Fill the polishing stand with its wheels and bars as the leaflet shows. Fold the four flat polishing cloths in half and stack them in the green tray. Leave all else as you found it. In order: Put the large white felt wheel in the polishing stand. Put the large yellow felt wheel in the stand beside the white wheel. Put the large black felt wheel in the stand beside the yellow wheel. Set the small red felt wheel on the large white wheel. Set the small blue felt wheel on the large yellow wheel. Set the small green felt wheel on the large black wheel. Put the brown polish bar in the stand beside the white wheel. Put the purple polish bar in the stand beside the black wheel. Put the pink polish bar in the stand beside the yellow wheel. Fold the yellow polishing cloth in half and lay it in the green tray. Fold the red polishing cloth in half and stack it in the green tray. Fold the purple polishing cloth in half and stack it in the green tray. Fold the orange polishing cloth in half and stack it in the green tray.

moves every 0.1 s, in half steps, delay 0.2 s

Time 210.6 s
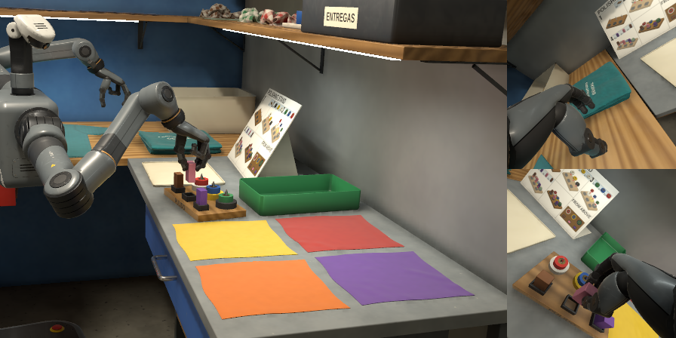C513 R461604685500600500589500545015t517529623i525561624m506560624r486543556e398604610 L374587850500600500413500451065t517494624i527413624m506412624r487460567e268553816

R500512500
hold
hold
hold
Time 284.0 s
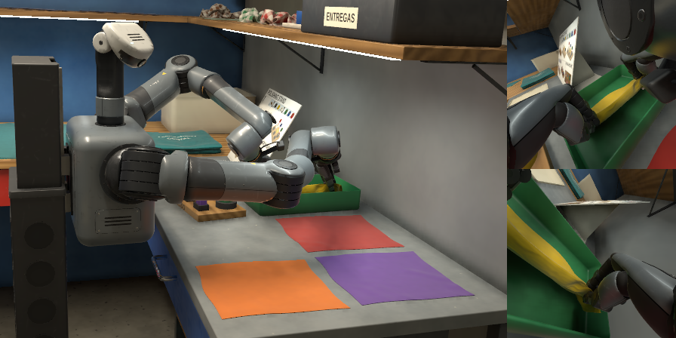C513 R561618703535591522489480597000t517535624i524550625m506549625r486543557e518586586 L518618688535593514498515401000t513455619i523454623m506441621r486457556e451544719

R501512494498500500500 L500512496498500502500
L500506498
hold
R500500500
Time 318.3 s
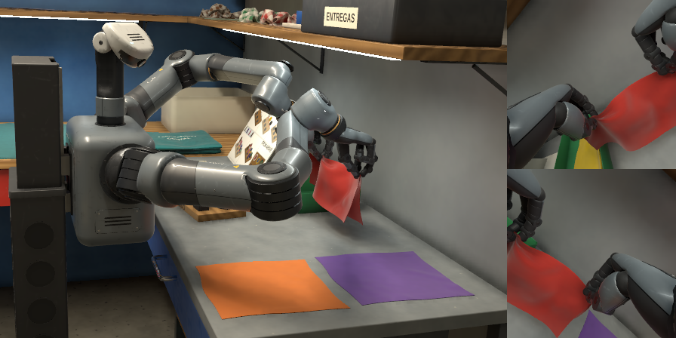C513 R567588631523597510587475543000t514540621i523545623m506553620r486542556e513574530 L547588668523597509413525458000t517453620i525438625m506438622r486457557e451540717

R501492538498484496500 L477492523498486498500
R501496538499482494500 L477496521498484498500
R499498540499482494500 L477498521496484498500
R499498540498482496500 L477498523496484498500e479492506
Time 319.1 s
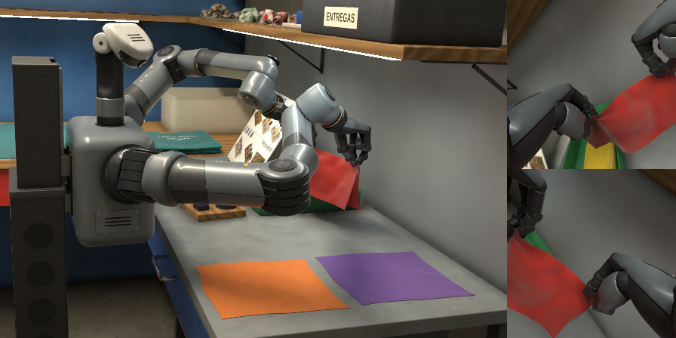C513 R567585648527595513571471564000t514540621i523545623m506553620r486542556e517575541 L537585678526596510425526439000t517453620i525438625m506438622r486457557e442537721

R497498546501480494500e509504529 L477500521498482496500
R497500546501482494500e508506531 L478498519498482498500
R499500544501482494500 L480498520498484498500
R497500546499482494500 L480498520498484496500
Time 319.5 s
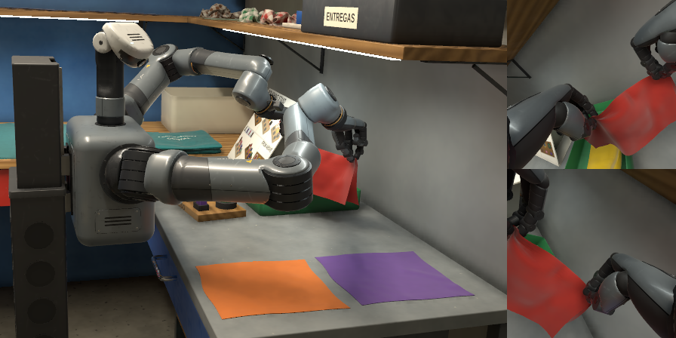C513 R566585658529594517559468574000t514540621i523545623m506553620r486542556e519575547 L532585683527595511435527429000t517453620i525438625m506438622r486457557e439537722

R494498548500482496500 L480498520498484496500
R494500548500484496500 L482500520498484496500
R497498546501484494500 L483502520498486496500
R495500546501484494500 L485502520498486496500
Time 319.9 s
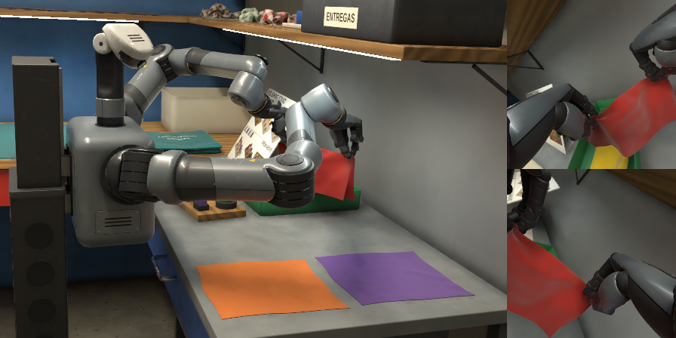C513 R566585667530593520549467581000t514540621i523545623m506553620r486542556e521575554 L528585687529595513443528422000t517453620i525438625m506438622r486457557e436537723

R495502546501484494500 L485500520497486496500
R494500548501486494500 L485500520498486496500
R492500547500486496500 L486502518498486496500
R492500547500486496500 L486502518498486496500
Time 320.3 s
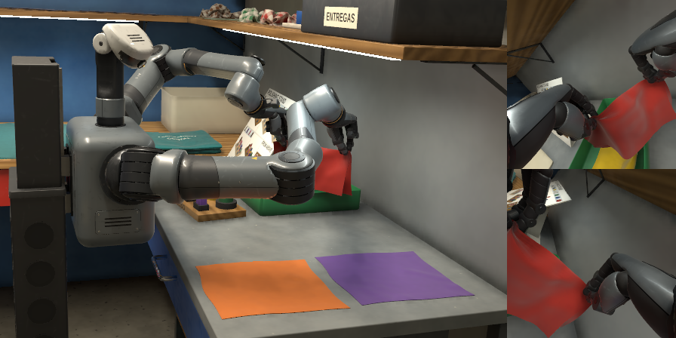C513 R565585678531592524536465587000t514540621i523545623m506553620r486542556e522576561 L524585692531594515454528416000t516453620i525438625m506438622r486457557e434537725

R493502545501486494500 L486502518498486496500
R493502545501486494500 L488502519498488496500
R493504545501486494500e497490538 L488502519498488496500
R490504547501486494500 L490504519498486496500
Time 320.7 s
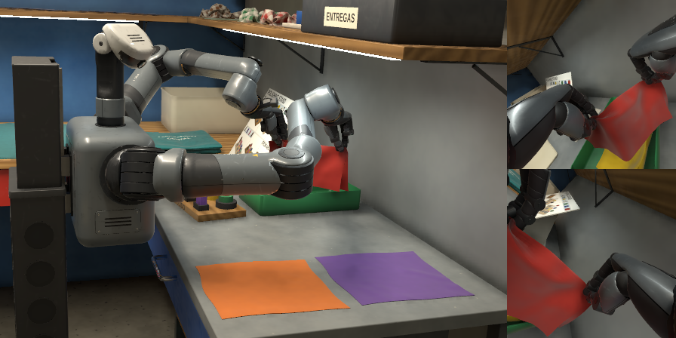C513 R563585687532591527527464589000t514540621i523545623m506553620r486542556e521575570 L521585695532593517463529411000t516453620i525438625m506438622r486457557e432538726

R490502547501486494500 L490504519498486496500
R491504545501488494500 L490504519500488496500
R491504545502488496500 L492502519501488494500
R489504545502488496500 L492504519499488494500
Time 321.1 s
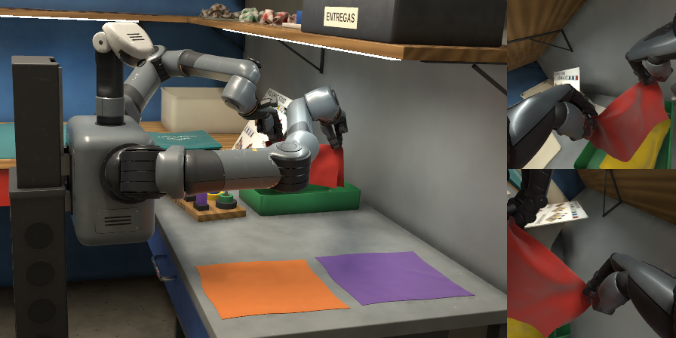C513 R561586699532589531514463592000t514540621i523545623m506553620r486542556e520574578 L519586700534592519474529408000t516453620i525438625m506438622r486457557e431538727

R489504545501488494500 L492504519498488496500
R489506545501488494500 L492504519500488496500
R488504547503488494500 L492504519500488496500
R491504545503488494500 L494506519498488496500
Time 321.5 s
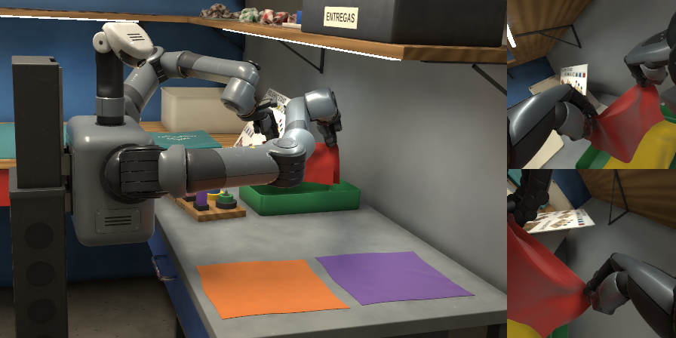C513 R559587709532588535504462592000t514540621i523545623m506553620r486542556e518574587 L517587704535591522484529406000t516453620i525438625m506438622r486457557e429539728

R489506545501490494500 L494506519499488494500
R489506541500492496500 L496506520501490494500
R490504537500492496500 L496504518500492496500
R493504527500494496500 L497502512500494498500
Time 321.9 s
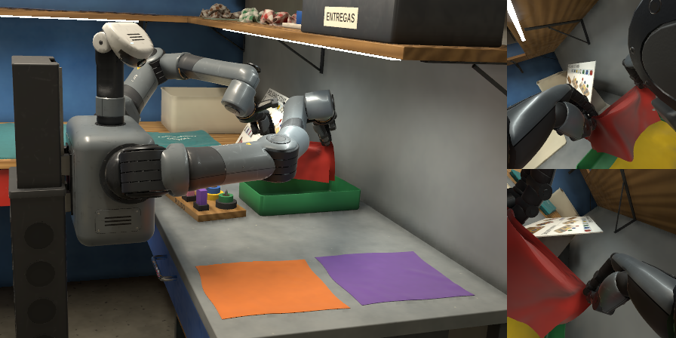C513 R557588719533586538495461592000t514540621i523545623m506553620r486542556e515574596 L515588709537590525494529405000t516453620i525438625m506438622r486457557e428540728

R494502519500496498500 L497502508500496498500
R497500510502498498500
hold
R502500498500500500500 L500500500500498500500
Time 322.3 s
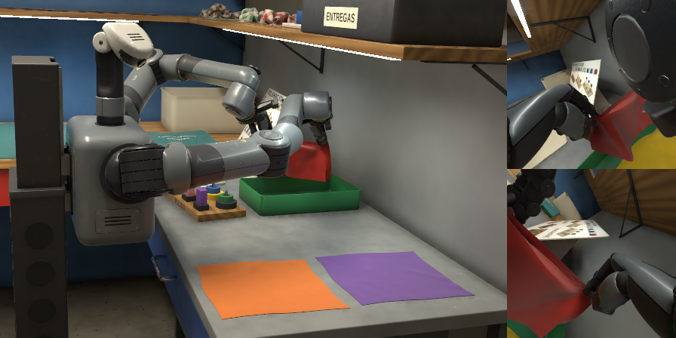C513 R555589726533586540489461592000t514540621i523545623m506553620r486542556e511573603 L515589712538589527499529404000t516453620i525438625m506438622r486457557e428541729

hold
hold
hold
hold
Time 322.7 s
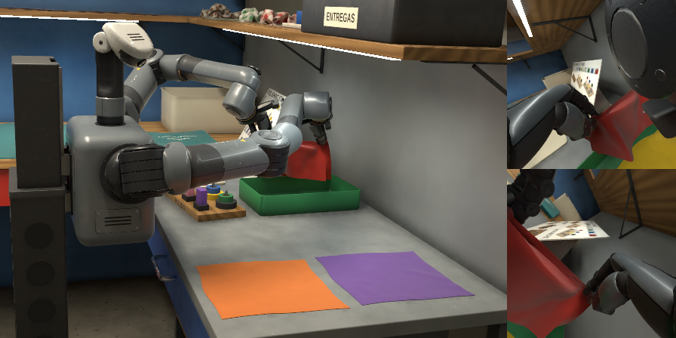C513 R555589726533585540489461591000t514540621i523545623m506553620r486542556e511574604 L515589712538589527500529404000t516453620i525438625m506438622r486457557e428541729

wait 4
R502504500 L498506500500504500500
R504510502498498500500 L498512502498506500500
R503516506 L498516504498506500500
R503520508498500502500 L497520506498506500500
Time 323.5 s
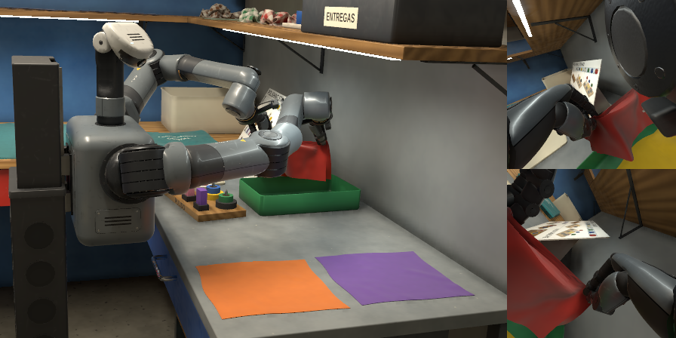C513 R555589726533585540489461591000t514540621i523545623m506553620r486542556e511574604 L515589712538589527500529404000t516453620i525438625m506438622r486457557e428541729

R501524508496500502500 L497522508498506500500
R501522508 L499522510498504500500
R499522512496500500500 L497522512498502500500t504479489
R498522514 L494522513498502500500
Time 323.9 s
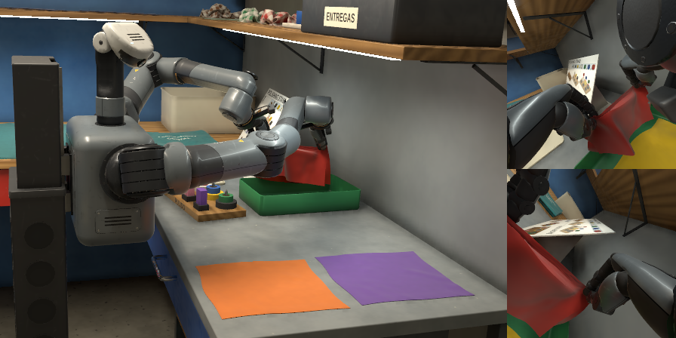C513 R556594728532587539488463592000t514540620i523545623m506554620r486542556e509575607 L514594713539589524494528404000t516453620i525438625m506438622r486457557e425543731

R494522517498500500500 L494520515
R496520514496500500500 L494518513498500500500i499518493
R499516508 L497516508498500502500
R500512500498500500500 L500512502498500502500
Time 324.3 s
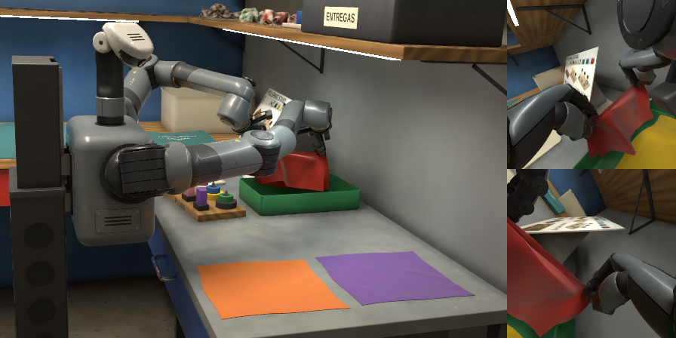C513 R555599731532587537488465593000t514540620i523545623m506554620r486542556e505575611 L514599716539589522493527404000t516453620i525438625m506438622r486457557e422545732

R503508488498500500500 L503508490498500500500
R506506481496500500500 L505506478498500500500
R509506475 L507506473498500500500e521490490
R509506473498500500500e524502465 L508506471498500500500
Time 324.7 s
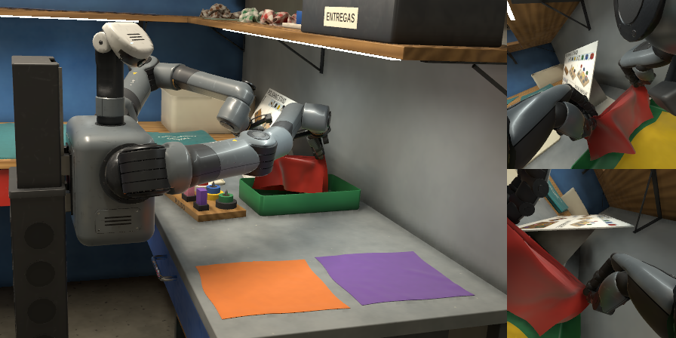C513 R555601731532588535488467594000t514540620i523545623m506554620r486542556e504576613 L513602717539590520493525403000t516453620i525438625m506438622r486457557e423546732

R509506473496500500500 L507504473498500500500
R507506475 L507506477
R505508476496500500500 L505506478498500500500
R507506477 L505506478496500500500
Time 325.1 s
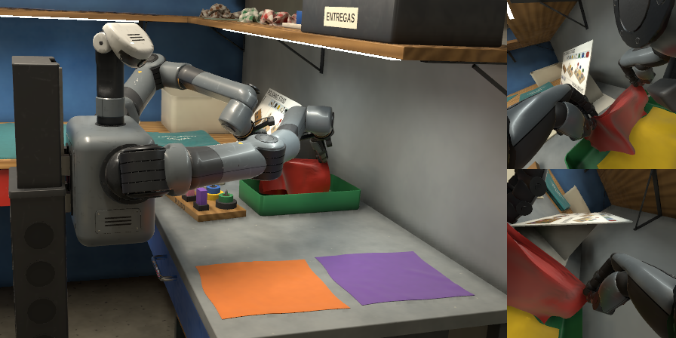C513 R557603726532589533488469594000t514541620i523545623m506553620r486542556e509576607 L515603711539590519493524403000t516453620i525438625m506438622r486457557e428544731

R504504482498500500500t503499503i500502501m500503505r500498510 L506506481
Ri501506502
Rm500502504 L500500498
Rt503503501m500497501
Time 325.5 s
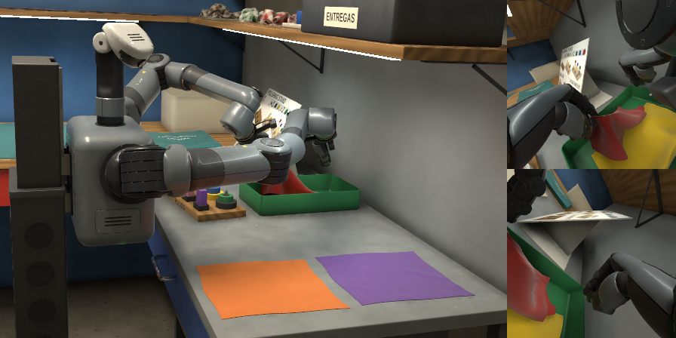C513 R558604720533589531488471595000t513541621i523546623m506553621r487542558e512578602 L516604706539590517493522403000t516453620i525438625m506438622r486457557e432544729

Rt502503499i500499499m500499499 L500500500
Rt503512496i500494497m500495497r500500498
R500498498t503515494i499493497m500494496r500500497 L500498498
R501494494t502501499i500505500m500506500r500500498 L498492500502500500500
